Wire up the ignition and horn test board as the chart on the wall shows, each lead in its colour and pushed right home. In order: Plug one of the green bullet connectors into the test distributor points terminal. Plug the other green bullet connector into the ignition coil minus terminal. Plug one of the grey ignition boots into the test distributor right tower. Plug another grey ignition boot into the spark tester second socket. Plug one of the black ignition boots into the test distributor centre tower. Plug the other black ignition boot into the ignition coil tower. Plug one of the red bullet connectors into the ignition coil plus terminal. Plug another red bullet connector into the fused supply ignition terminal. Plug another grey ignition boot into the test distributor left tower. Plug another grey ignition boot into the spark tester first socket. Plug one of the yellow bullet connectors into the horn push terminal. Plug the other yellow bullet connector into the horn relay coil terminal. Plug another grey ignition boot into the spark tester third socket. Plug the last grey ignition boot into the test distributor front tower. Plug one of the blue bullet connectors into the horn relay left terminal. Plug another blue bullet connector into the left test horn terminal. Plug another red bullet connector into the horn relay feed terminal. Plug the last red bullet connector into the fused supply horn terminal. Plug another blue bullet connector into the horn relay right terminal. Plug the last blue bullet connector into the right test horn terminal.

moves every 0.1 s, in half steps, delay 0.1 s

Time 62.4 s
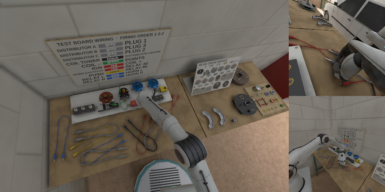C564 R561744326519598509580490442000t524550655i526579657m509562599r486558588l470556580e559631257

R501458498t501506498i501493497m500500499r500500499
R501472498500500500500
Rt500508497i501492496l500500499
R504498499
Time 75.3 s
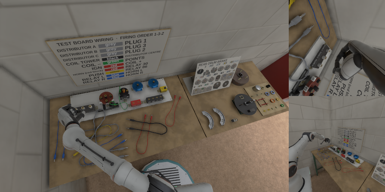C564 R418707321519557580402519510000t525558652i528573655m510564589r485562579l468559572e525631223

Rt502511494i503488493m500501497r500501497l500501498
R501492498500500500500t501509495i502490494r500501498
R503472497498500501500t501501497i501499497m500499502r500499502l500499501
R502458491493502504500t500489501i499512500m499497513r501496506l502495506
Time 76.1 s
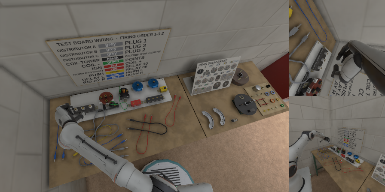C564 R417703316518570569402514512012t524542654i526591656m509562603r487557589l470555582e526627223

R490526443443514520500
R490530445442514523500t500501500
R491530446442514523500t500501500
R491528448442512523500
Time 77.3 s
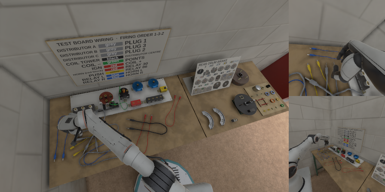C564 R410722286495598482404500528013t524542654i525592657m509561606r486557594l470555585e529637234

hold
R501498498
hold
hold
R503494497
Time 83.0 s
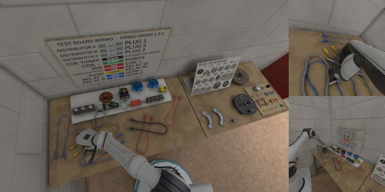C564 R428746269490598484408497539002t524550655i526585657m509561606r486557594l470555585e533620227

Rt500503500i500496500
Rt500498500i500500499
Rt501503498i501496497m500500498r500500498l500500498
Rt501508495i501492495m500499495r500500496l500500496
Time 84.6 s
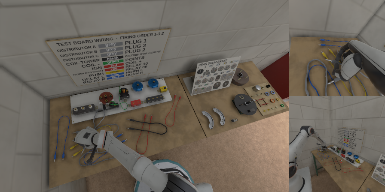C564 R430734269486597479411498546000t523553654i527580656m509563590r486559581l469559573e537614225

R529424515462542507500r500502499
R529428515460544507500
R528432517460542507500
R528434519461542509500
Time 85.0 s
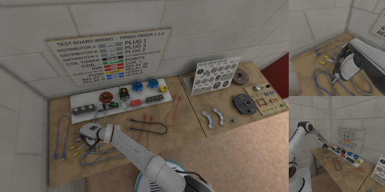C564 R434717272470587460431510572000t523553654i526580656m509564589r486561580l469559573e546604224

R526438519461542509500
R524442520459542508500
R521448521460540507500
R519454522460538507500
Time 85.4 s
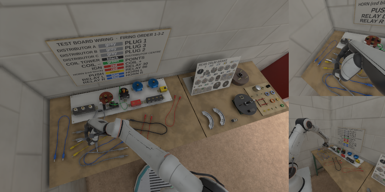C564 R438704276450570449455530584000t523553654i526580656m509564589r486561580l469559573e553598223

R517458524460540507500
R517466524460540507500
R513468525459540510500
R512474528459538510500
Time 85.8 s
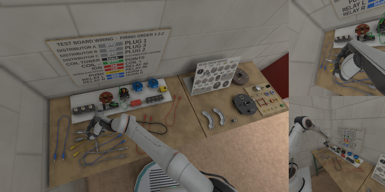C564 R440694282430550449479553582000t523553654i526580656m509564589r486561580l469559573e558596222

R510480528459538508500
R511484532460538507500
R511488532459538508500
R510492537459538508500
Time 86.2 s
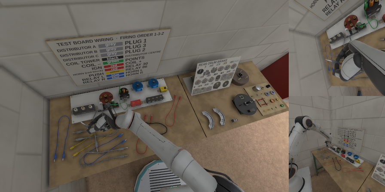C564 R441690289414531459497576565000t523553654i526580656m509564589r486561580l469559573e560595224

R511498538459536510500
R509502539459536510500
R509508537459536508500
R509512539457536508500
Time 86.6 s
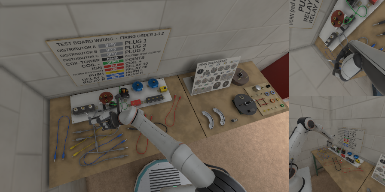C564 R442689299403515478506593537000t523553654i526580656m509564589r486561580l469559573e560597227

R510518541457536508500
R510520541457536508500
R508522541457536508500
R508522541457536510500
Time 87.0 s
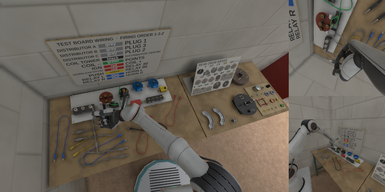C564 R443693310400505502506600503000t523553654i526580656m509564589r486561580l469559573e559601232

R507522540457534510500
R507522540455532511500
R506518542454532513500
R506516542454532515500
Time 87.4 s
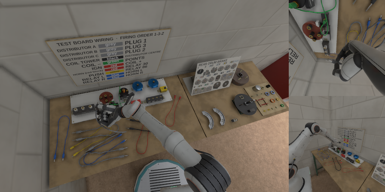C564 R444698320404503527495595469000t523553654i526580656m509564589r486561580l469559573e558607237

R506512542456532515500
R508510543456532515500
R509506545455530517500
R513504544456528519500
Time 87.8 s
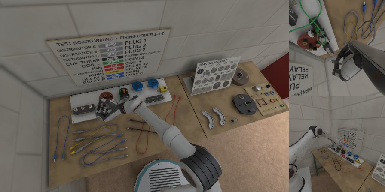C564 R446702331413506548474577442000t523553654i526580656m509564589r486561580l469559573e557613243

R515504546456530519500t505521488
R520502546456528519500
R522500548456528521500
R529500550456528521500
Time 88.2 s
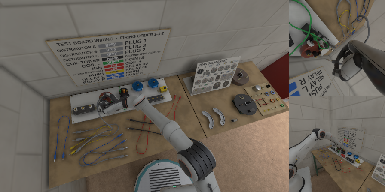C564 R449703343423515563451549428000t524553654i526580656m509564589r486561580l469559573e558619248

R530498548455526523500
R533496549455526523500
R533498549457524523500
R524508541466520520500
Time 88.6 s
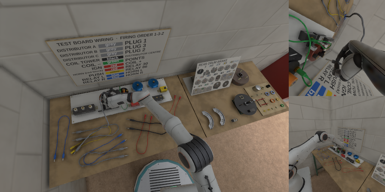C564 R456704355434527570431513429000t524553654i526580656m509564589r486561580l469559573e560625254

R512524528479512514500
R504522513491506507500
R503508503
hold
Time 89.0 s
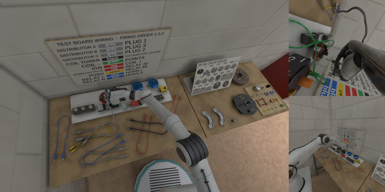C564 R458709360437533570425497434000t524553654i526580656m509564589r486561580l469559573e561632258

Rt503521490i504480489
hold
hold
hold
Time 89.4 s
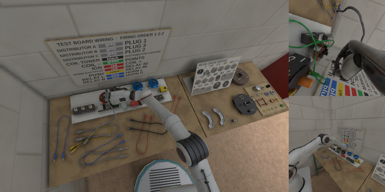C564 R458709360437532571425498434000t523553654i526580656m509564589r486561580l469559573e561632258

hold
hold
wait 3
R501496498498500501500
hold
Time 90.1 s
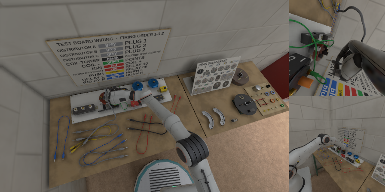C564 R458708360437532571425498434000t523553655i526580656m509564589r486561580l469559573e561632258

hold
hold
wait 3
R504500499499500504500
R505502496496500509500
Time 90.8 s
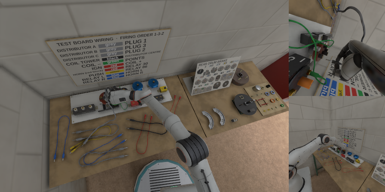C564 R458708360437532570425497434000t523553655i526580656m509564589r486561580l469559573e561632258

R507506496496500514500
R507506494494500516500
R505508496496502514500
R503504497
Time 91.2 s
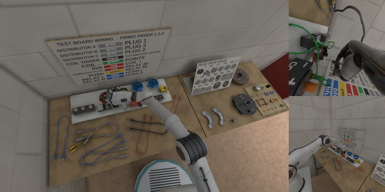C564 R459710360434529569425487435000t523553655i526580656m509564589r486561580l469559573e562635259

R501506498
R501506498
R501504498
R501502498
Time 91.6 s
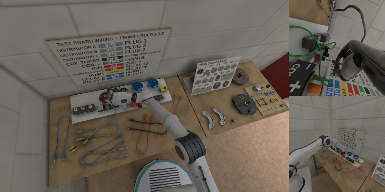C564 R459712360434528570425486435000t523553655i526580656m509564589r486561580l469559573e562636260

R501502498
R501504498
R503504497
R501498498
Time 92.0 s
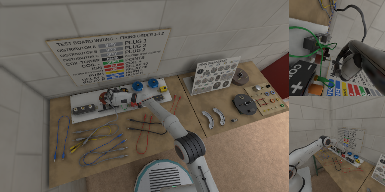C564 R459712359434528570425486435000t522553655i526580656m509564589r486561580l469559573e562637260

R502496499
hold
hold
hold
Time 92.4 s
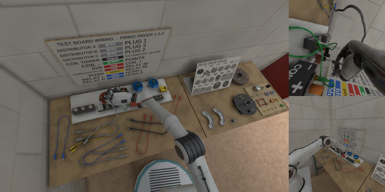C564 R459713359434528570425486435000t523553655i526580656m509564589r486561580l469559573e562637260

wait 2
R501494498
R501490498
R503490497498498499500
R506492498496500493500
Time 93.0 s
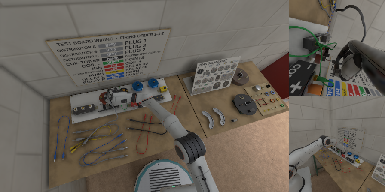C564 R458712359434528570425486435000t523553655i526580656m509564589r486561580l469559573e562636260

R506496498496500493500
R501498498
R501504498
R501502498
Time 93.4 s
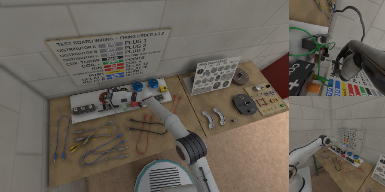C564 R459712359435532569425487435000t523553655i526580656m509564589r486561580l469559573e562635260

R503502497
R503504497
R502506499
R502506499
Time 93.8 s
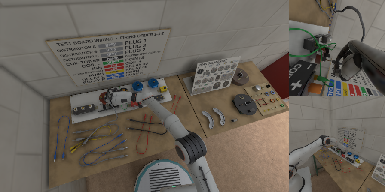C564 R459713359435532569425487435000t522553655i526580656m509564589r486561580l469559573e562636260

R501506498
R503506497
hold
hold
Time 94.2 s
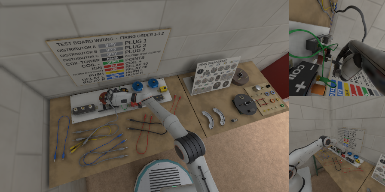C564 R459715359435532569425487435000t523553655i526580656m509564589r486561580l469559573e562637260

hold
R501500498
R501504498
R501508498
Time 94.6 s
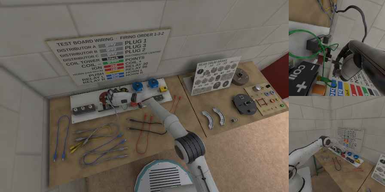C564 R459715359435532569425487435000t523553655i526580656m509564589r486561580l469559573e561637260

R502510499
R504512499
R504512499
R504510499
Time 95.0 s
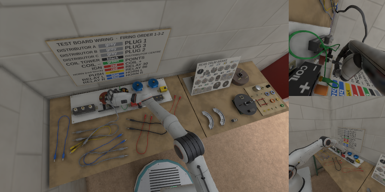C564 R459717359435532569425487435000t522553655i526580656m509564589r486561580l469559573e561639261

R504514499
R504516499
R504518499
R504522499
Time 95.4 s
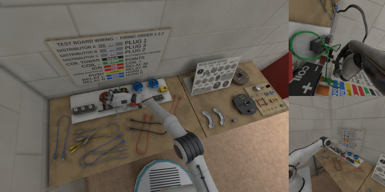C564 R459717359435532569425487435000t522553654i526580656m509564589r486561580l469559573e561640261

R504524499
R504522499
R506518498
R506518498
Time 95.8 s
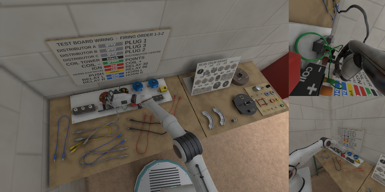C564 R459720359435532569425487435000t522553654i526580656m509564589r486561580l469559573e561641261

R506522498
R504524499
R504524499
hold
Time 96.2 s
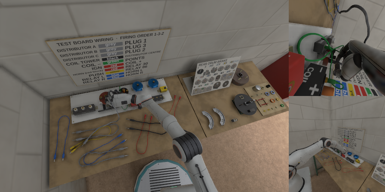C564 R459721359435531569425486435000t520554654i526581656m509564589r486561580l469559573e561642262

hold
hold
hold
hold
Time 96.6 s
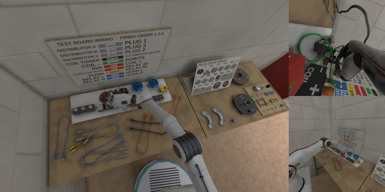C564 R459721359435532569425486435000t520554654i526581656m509564589r486561580l469559573e561642262

R504508499500500500500t505515493i503485492
R502498499t502504498i501495498
R502496499t500499500i500501500
R504496499t500499500i500501500
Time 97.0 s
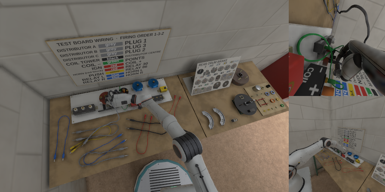C564 R459720359435532569425486435000t520553654i526581657m509564589r486561580l469559573e561642261

R507494494t500498500i500501500
R511492488t500498500i500501500
R518490482t501494500i499505500m500499503r500499502l500499502
R524486474t502494500i499506499m500499508l501497504
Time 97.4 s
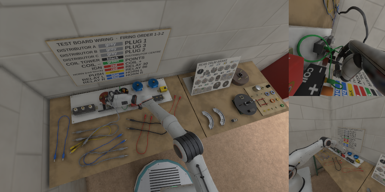C564 R460720358435532569425486435001t520551654i526583657m509564589r486561580l469559573e562640261

R535480463t503496500m500499508r500497508l502496506
R545472454t503498500i500501500m500500509r500498505l501498507
R553464445m500499507
R556458440m500499505r500500503l500500502
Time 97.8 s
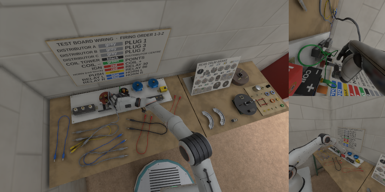C564 R467716351435531569425486435009t523545654i525589656m509562599r486558587l470555579e565629258

R546460449502498499500m500500503l501500503
R533464462505496496500m500500502r500500503
R516472462520486490500r500500503l501500503
R507474459535474484500m500500501r500500503
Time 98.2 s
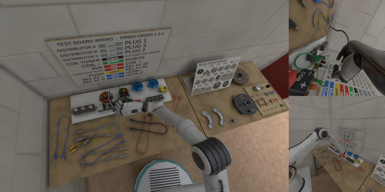C564 R477708340434530569425489434009t524545654i525589657m509562604r486558590l470556583e570615251

R495486462544470479500r500500503l500500501
R486494473546468479500r500499502
R481504476546466479500
R482504482546468480500
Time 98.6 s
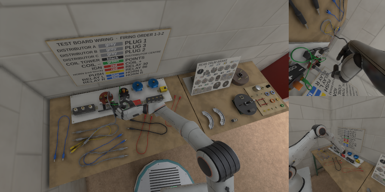C564 R476705332424520562441520422009t524545654i525589657m509561605r486557593l470555585e571610248

R484504482545468483500
R484504482545466483500
R485502484545466483500m499501501
R485502484548468484500
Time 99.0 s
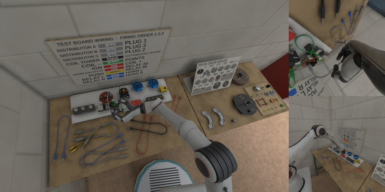C564 R471706328412511547465554423009t524545654i525589657m509561605r486557594l470555585e569611248

R485500485546468487500
R485500484544466487500
R485498485544466487500
R485496485547466489500
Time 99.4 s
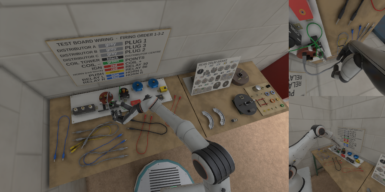C564 R467706323404506526490581442009t524545654i525589657m508562605r486557594l470555585e567611247

R484492488546466493500
R482494488544466494500
R480494489546464495500
R481492491546464495500
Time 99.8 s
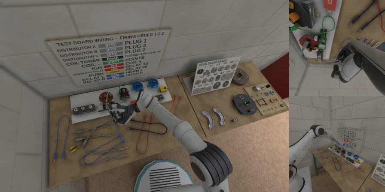C564 R463706320400507502507596474009t524545654i525589657m508562605r486557594l470555585e564611246

R483492490545464498500
R483492490545462498500
R481492491543462498500
R481492493543462498500
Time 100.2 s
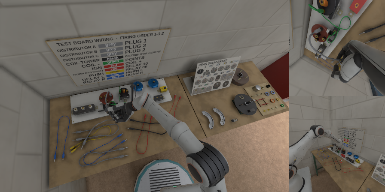C564 R459705316404513476511599511009t524545654i525589657m508562605r486557594l470555585e562612245

R482494495545462498500
R482494495543464496500
R482494497543462496500
R483496499545462496500
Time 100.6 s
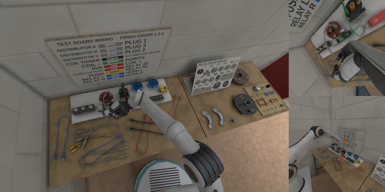C564 R455705314415527455504589545009t524545654i525589657m508562605r486557594l470555585e559614245

R484496501545462496500
R481496499543462496500
R482496503543462496500
R482498503543460496500
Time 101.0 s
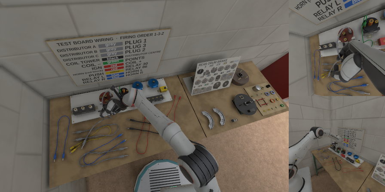C564 R452706314432546444489570571009t524545654i525589657m508562605r486557594l470555585e556616245

R482496503543460496500
R482498503542460494500
R480500504542460494500
R479500500541460492500
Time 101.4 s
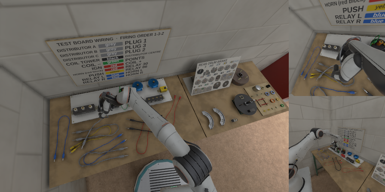C564 R449707315452567443466545582009t524545654i525589657m508562605r486557594l470555585e552619245

R482500501541460492500
R479500500541460492500
R479502500541460490500
R477500500541458490500
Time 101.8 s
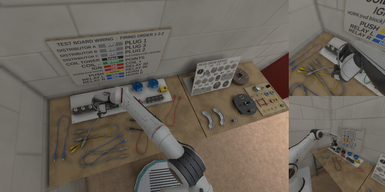C564 R445709317473585455443523579009t524545654i525589657m508562605r486557594l470555585e548621244

R477498498541456490500
R475500499543458490500
R475502501543458490500
R478504504538460489500
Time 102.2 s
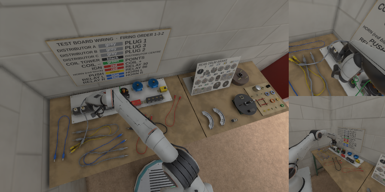C564 R441710318491597478421507561009t524545654i525589657m508562605r486557594l470555585e544624242

R484508502529470492500
R490514501519482494500
R498510499508492500500
R502502499502498501500
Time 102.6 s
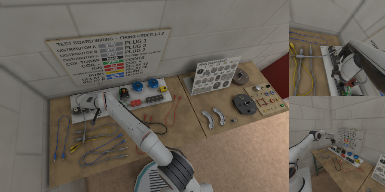C564 R437713320500600499409501542009t524545654i525589657m508562605r486557594l470555585e541626240

hold
R501496498
hold
hold
